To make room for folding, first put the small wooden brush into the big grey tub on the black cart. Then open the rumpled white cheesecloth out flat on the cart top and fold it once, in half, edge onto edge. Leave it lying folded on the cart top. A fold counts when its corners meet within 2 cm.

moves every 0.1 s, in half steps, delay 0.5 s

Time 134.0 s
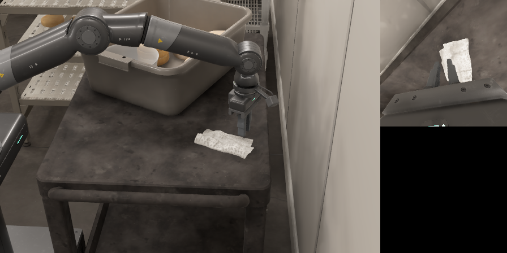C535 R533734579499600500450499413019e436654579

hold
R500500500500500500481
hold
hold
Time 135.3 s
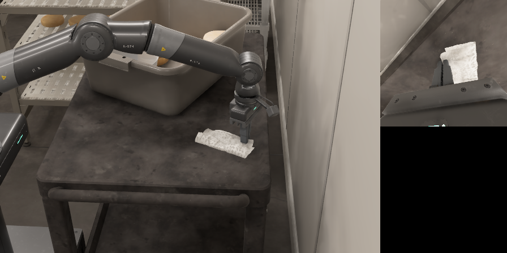C535 R534740579500600500450500413002e437656579

R493462483499504498500
R492464477500504500500
R492480475500506500500
R494506480
R498520492500504500500
R504526498
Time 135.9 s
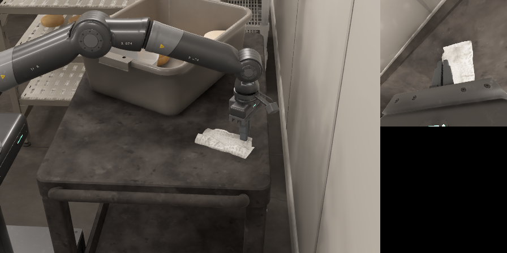C535 R533735578500600500449500414002e435653578

R505528506500502500500
R506526508
R503514505
R501504502
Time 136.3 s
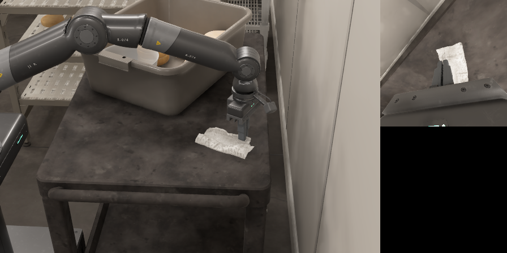C535 R532734574500600500446500416002e434651577

hold
hold
R500500500500500500511
hold
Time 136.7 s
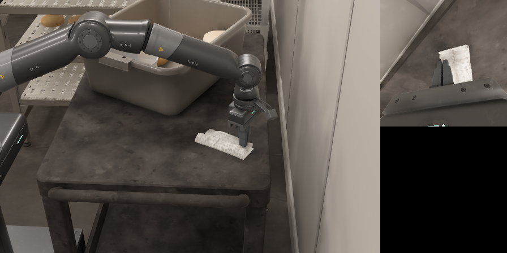C535 R533739575500600500445500416002e436654577

hold
hold
hold
hold
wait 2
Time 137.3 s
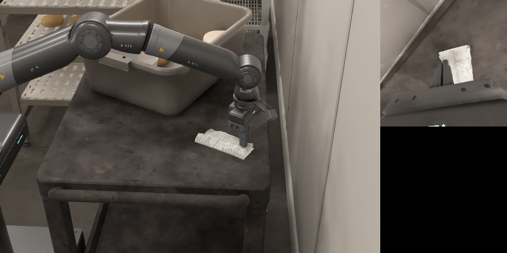C535 R533739575500600500446500416009e436654577

R500482500
R498464496
R493450490
R485446481500500500527
R473436462500498500500
R462430445500496500500
R460430440500494500500
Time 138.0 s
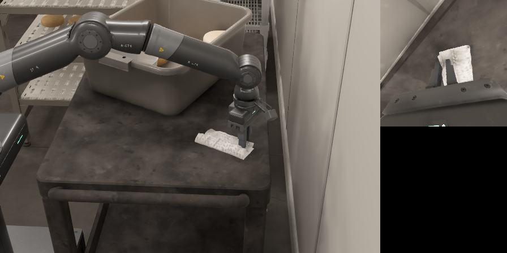C535 R533737575500600500446500416013e435653577

R462436445500494500500
R472450458
R481468472
R489486488501498502500
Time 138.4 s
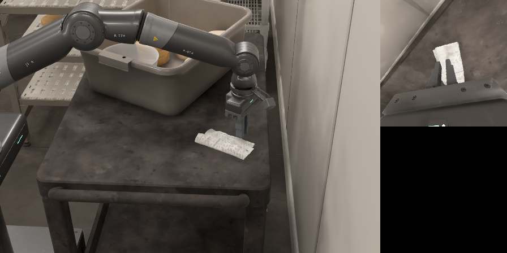C535 R529725569500600500446500416013e430642574

hold
hold
hold
R492486493500500500540
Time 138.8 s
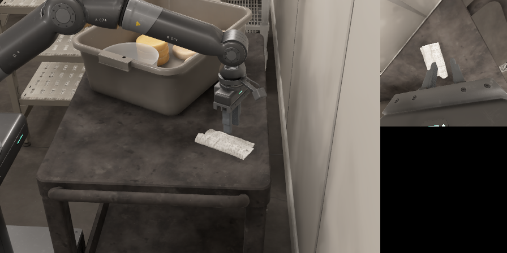C535 R522713558501600500449500414040e423632570

R481470485
R467450476
R461442473
R466448475
R477464482
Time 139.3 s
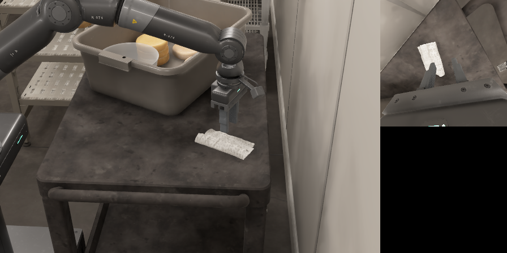C535 R521711557500600500450500413040e423631569

R486482491
hold
hold
hold
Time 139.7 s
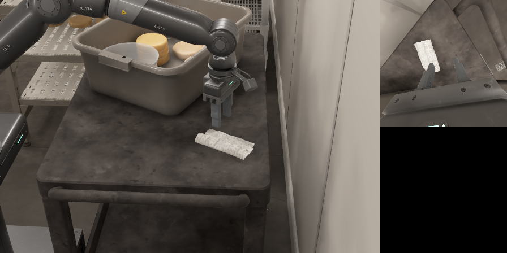C535 R514701552500600500450501413056e415623567

hold
hold
hold
hold
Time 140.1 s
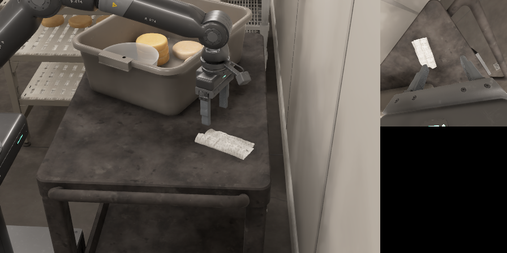C535 R512698551500600500450500413080e414621567

hold
hold
hold
hold
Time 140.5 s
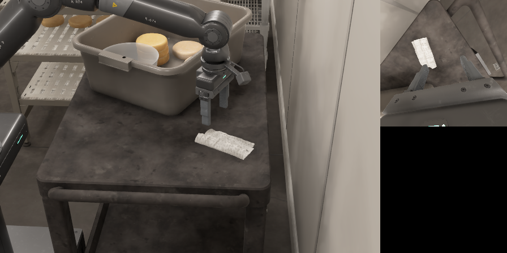C535 R512698551500600500450500413080e414621567

hold
hold
hold
hold
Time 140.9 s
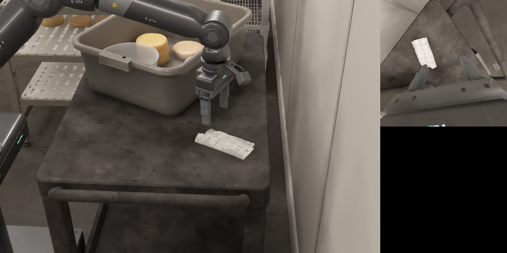C535 R512698551500600500450500413080e414621567

done
